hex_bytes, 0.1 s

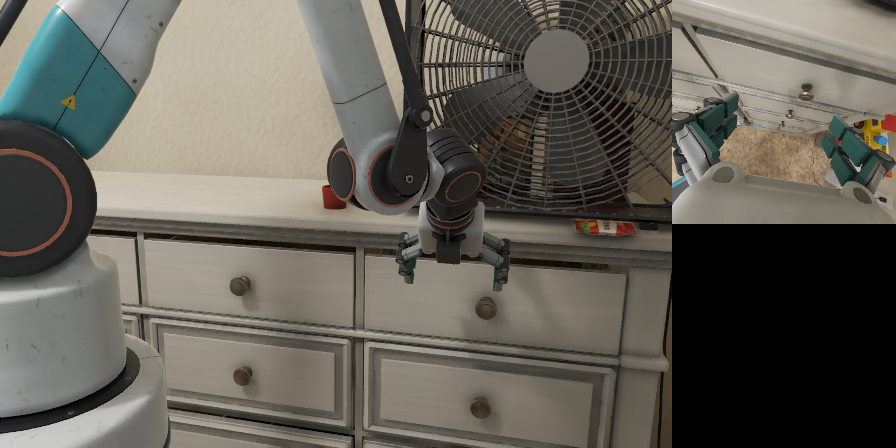R 181 277 891, 18 74 65, 96 0 -27, 120. Camera 415, 0 22 98, 100 0 0

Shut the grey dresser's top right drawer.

done
